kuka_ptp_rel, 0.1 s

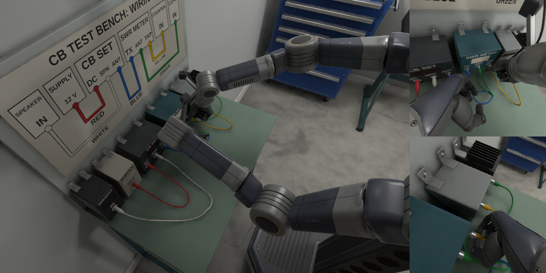R joints 1 69 -86 35 58 -70 141, 669 -57 888, 32 46 -83, -1 -87 -49, 1, tips 18 34 106, 19 57 108, 7 45 63, -10 43 56, -22 42 51. L joints 0 44 -7 59 34 -86 25, 578 36 950, -42 -58 -69, -88 8 47, 11, tips 17 -28 106, 18 -66 108, 6 -44 74, -10 -40 66, -22 -39 60. Torso joints 669. Base. Camera 326 457 1602, 29 -53 -80, -88 -47 -1

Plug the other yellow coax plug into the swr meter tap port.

R: GRIP(0.0)
R: SET_thumb({thumb_x 0.0, thumb_y 2.0, thumb_z -2.0})
R: SET_index({index_x 0.0, index_y -2.0, index_z -2.0})
L: GRIP(11.3)
